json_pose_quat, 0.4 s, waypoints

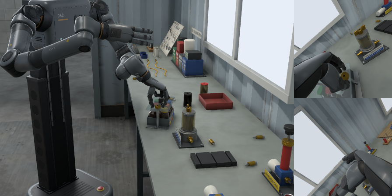R 614 -65 473, -8 97 -22, 100 7 -7, 96, tips 17 -13 122, 29 106 123, 6 107 125, -18 107 121. L 608 83 122, 0 0 -100, -65 -76 0, 32, tips 17 -23 124, 26 -70 125, 6 -71 124, -13 -40 67. Base. Camera 1547 -1156 692, -59 73 -33, 78 63 0
{"right": {"position": [0.614, -0.065, 0.473], "rotation": [0.475, -0.548, -0.556, -0.406], "gripper": 0.096, "thumb": [0.017, -0.013, 0.122], "index": [0.029, 0.106, 0.123], "middle": [0.006, 0.107, 0.125], "ring": [-0.018, 0.107, 0.121]}, "left": {"position": [0.608, 0.083, 0.122], "rotation": [0.002, -0.939, 0.344, 0.000], "gripper": 0.032, "thumb": [0.017, -0.023, 0.124], "index": [0.026, -0.070, 0.125], "middle": [0.006, -0.071, 0.124], "ring": [-0.013, -0.040, 0.067]}, "base": [0.000, 0.000, 0.000]}

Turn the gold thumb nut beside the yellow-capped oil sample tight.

{"right": {"position": [0.614, -0.066, 0.473]}, "left": {"position": [0.608, 0.082, 0.118], "rotation": [0.002, -0.939, 0.345, 0.001], "gripper": 0.017, "thumb": [0.017, -0.028, 0.124], "index": [0.025, -0.062, 0.124], "middle": [0.006, -0.062, 0.124], "ring": [-0.013, -0.040, 0.066]}}
